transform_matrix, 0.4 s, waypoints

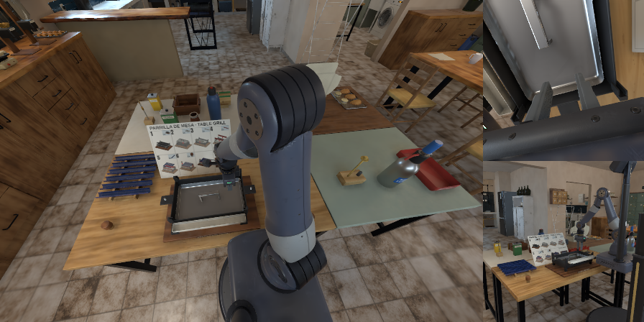R 382 147 160, 0 1 -100, 100 0 0, 36. Base. Head -8 52. Camera 15 144 793, 61 -9 -79, -14 -99 0
matrix: 0.000 1.000 0.001 0.382 1.000 0.000 0.010 0.147 0.010 0.001 -1.000 0.160; gripper: 0.036
base: 0.000 0.000 0.000
head: -0.139 0.908

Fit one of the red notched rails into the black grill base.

matrix: 0.010 1.000 0.004 0.469 1.000 -0.010 0.005 0.093 0.005 0.004 -1.000 0.158; gripper: 0.044
base: 0.000 0.000 -0.001
head: -0.139 0.910
